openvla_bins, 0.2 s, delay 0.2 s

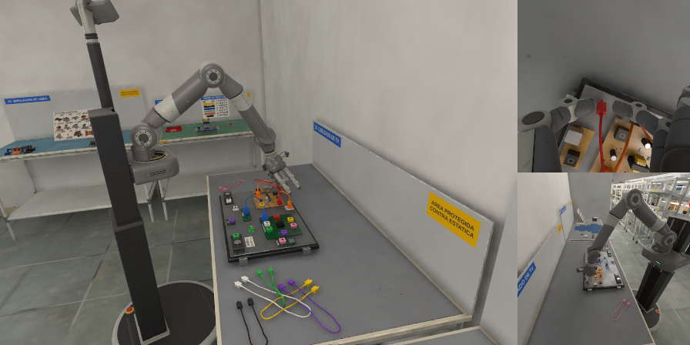R 116 66 1674, 30 85 43, 51 24 -83, 25, tips 0 -26 158, 30 122 159, 0 23 160, -30 124 157. Base. Camera 739, -6 -93 -36

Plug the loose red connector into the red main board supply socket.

126 132 128 128 128 128 42 128 128 128 128 128 128 128 128 128 128 128 128 128 128 128
